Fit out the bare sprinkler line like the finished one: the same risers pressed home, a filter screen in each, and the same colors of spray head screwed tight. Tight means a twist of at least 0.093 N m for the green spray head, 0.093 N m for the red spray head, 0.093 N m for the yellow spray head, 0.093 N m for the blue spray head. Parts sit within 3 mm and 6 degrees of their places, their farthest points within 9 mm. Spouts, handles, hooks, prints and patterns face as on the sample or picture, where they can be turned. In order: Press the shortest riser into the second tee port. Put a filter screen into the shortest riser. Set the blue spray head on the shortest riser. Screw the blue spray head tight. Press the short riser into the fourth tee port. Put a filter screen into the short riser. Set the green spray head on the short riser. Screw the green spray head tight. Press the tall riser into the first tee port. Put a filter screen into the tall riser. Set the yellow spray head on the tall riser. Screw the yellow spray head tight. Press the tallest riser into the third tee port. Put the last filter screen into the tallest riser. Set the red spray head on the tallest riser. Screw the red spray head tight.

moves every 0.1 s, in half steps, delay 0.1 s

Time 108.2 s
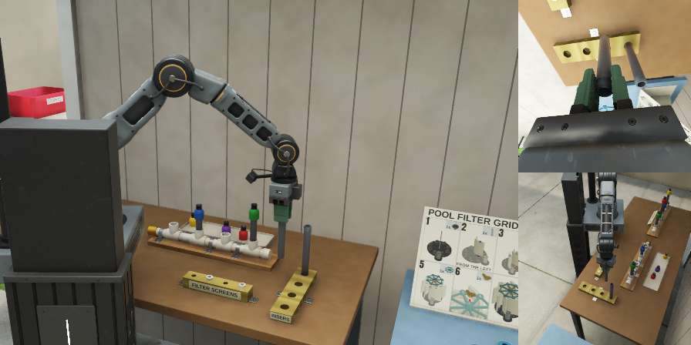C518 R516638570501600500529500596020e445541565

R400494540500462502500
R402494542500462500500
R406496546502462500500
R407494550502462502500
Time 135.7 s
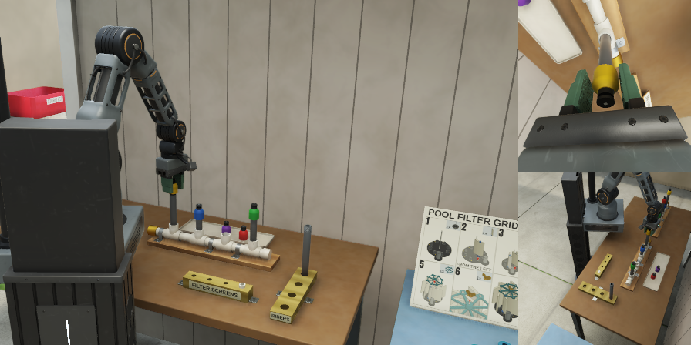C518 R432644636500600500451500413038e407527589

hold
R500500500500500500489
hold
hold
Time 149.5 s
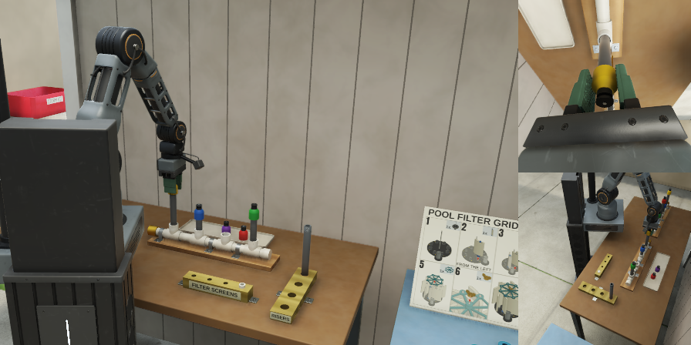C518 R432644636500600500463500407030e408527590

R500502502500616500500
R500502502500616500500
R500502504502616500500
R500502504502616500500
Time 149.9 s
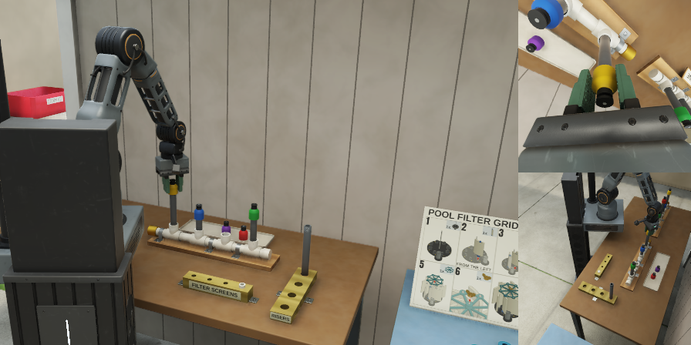C518 R432644635500600500406500465030e408527590

R502502504502616500500
R502502504500616500500
R502502504502616500500
R502502504502616500500
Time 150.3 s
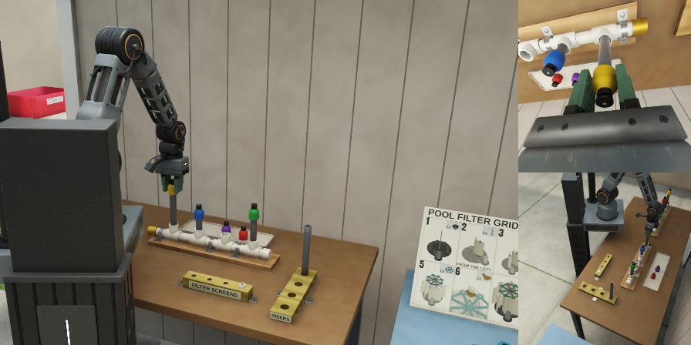C518 R432644635500600499411500545030e408527590

R502502504502616500500
R502502504502616500500
R502502502502616500500
R502502502502616500500
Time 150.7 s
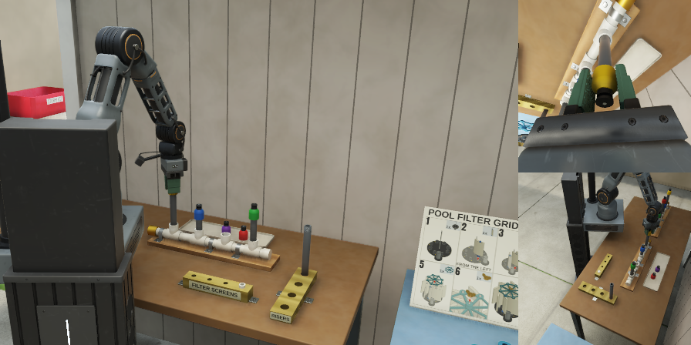C518 R432644636500600499474501596030e408527590

R502502502502616500500
R502502502502608500500
R502502502502570500500
R502500502502528500500
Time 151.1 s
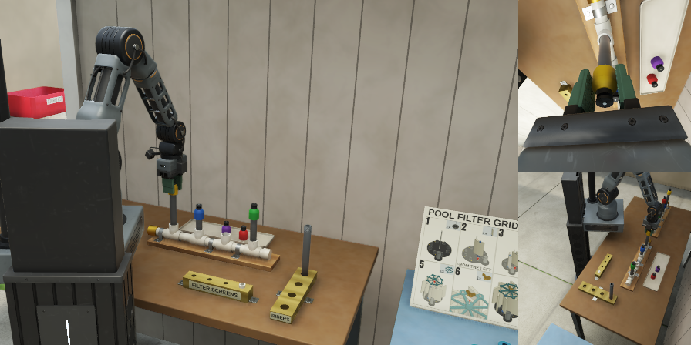C518 R432645636500600499549501587030e408528590

hold
hold
R502500502502536500500
R502500502502572500500
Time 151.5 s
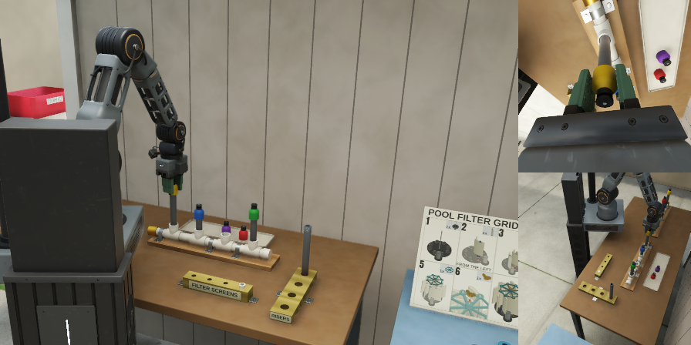C518 R432645636500600499555501584030e408528590

R502500502502588498500
R502500502502588498500
R502500500502588500500
R500500500500490500500
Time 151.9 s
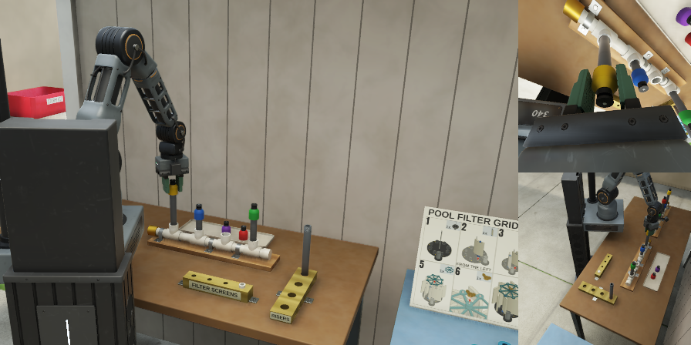C518 R432645636500600500593500537032e408528590

hold
hold
hold
hold
R500500500500542500500
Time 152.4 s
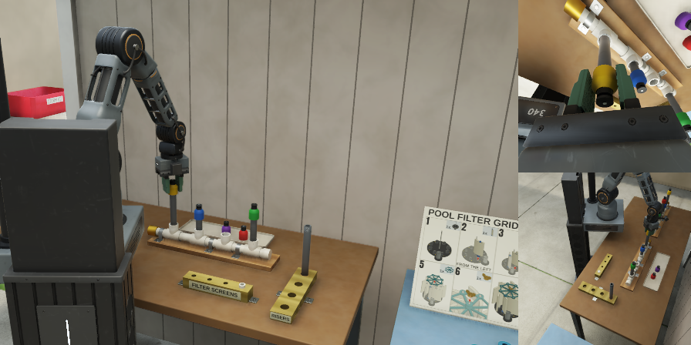C518 R432645636500600500588500548031e408527590

R500500500500584500500
R500500500500602500500
R500500500500596500500
R500500500500564500500
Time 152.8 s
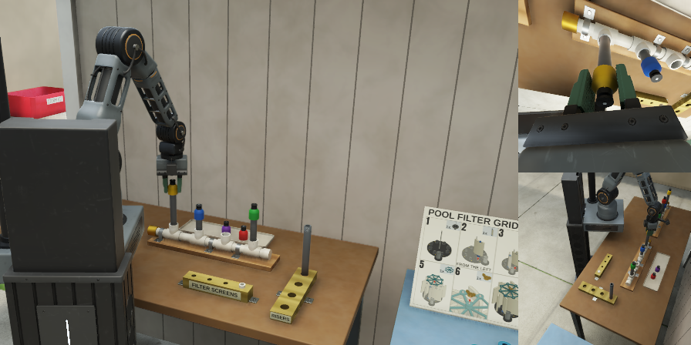C518 R432645636500600500600500503031e408527590

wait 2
R500500500500502500500
hold
R500500500500502500511
hold
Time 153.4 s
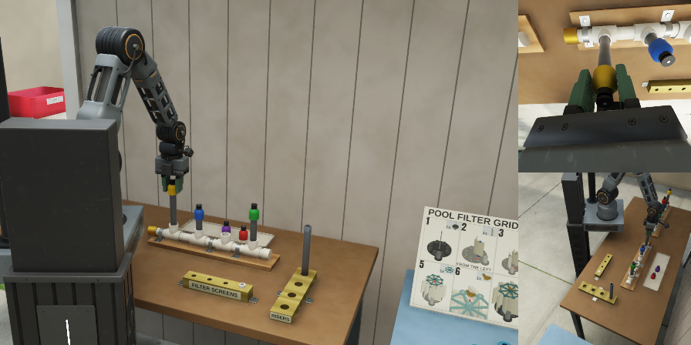C518 R432645636500600500597500476031e408527590

hold
hold
hold
hold
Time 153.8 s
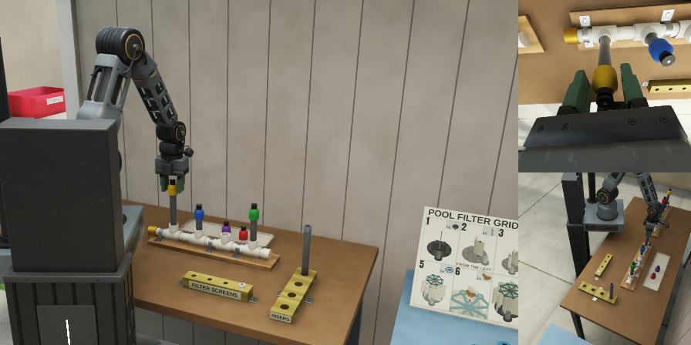C518 R432645636500600500597500475042e408527590

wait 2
R500474500500494500500
R500444500500488500500
R502420498500484500500
R508414495500482500492
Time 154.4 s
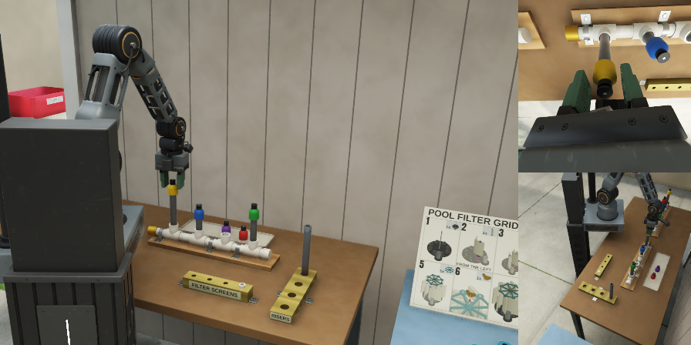C518 R432639636500600500598500479042e405526586

R533424485500476500500
R561446469500472500500
R584476455498468500500
R593500450498464500500
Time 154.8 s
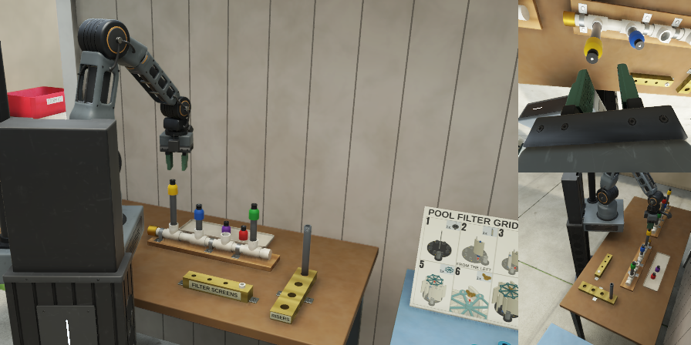C518 R439623632500600500600500496034e402522575

R597512448498462500500
R599516446500462498500
R599516446500464498500
R597516446498464498500
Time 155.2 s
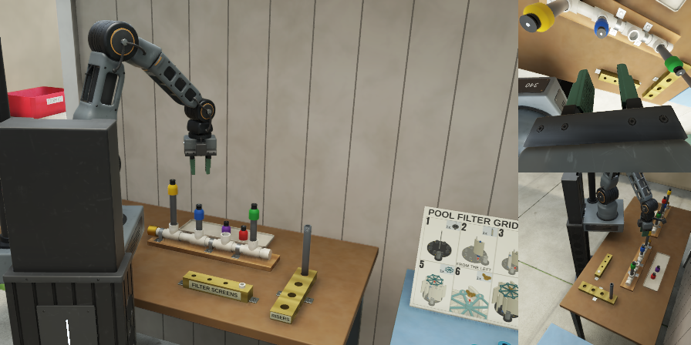C518 R459624621500600500598500522034e408523576

R599516448498462500500
R599516446500462500500
R599516446500464498500
R599516446498464498500
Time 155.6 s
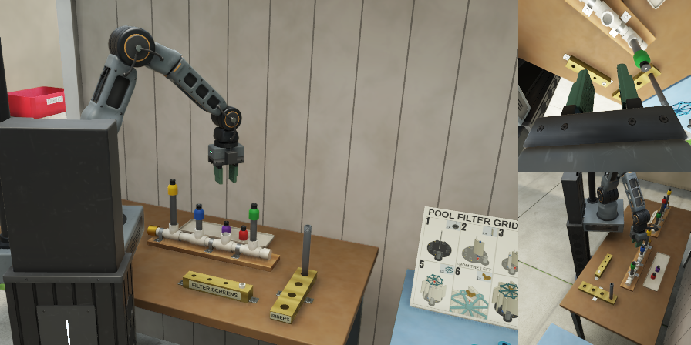C518 R479627610499600500588501547034e420527577

R599516448498462498500
R599516446500462500500
R599516446500464500500
R599516446498464498500
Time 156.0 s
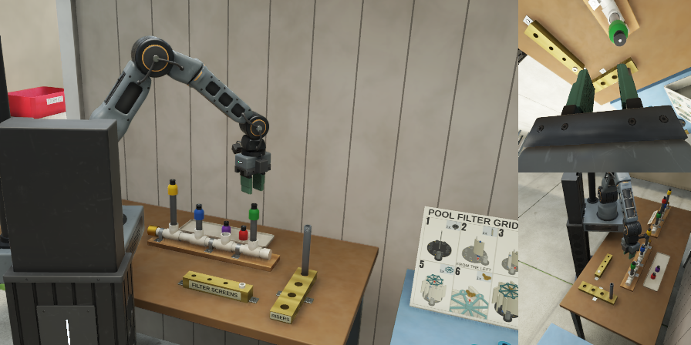C518 R500630599499600500572500569034e433533575

R599516448498462498500
R599516448500462498500
R599516448500464498500
R593518450500466500500
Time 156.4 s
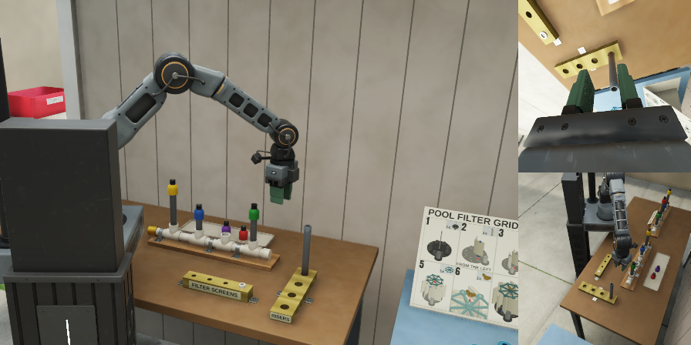C518 R520633588500600500551500586034e446543573

R576528460498474500500
R555536470498482498500
R529536484500490498500
R510530495
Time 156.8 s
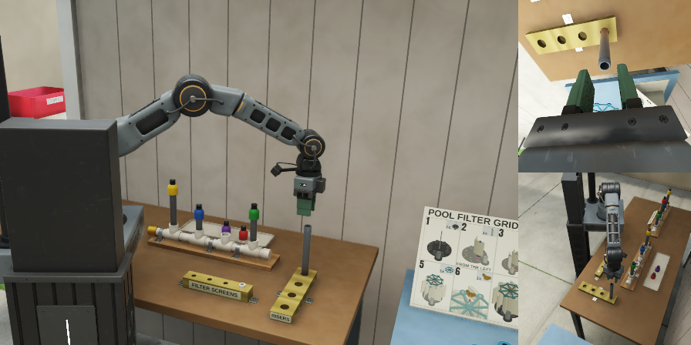C518 R536638579500600500534500594034e458556569

R502520500
hold
hold
hold
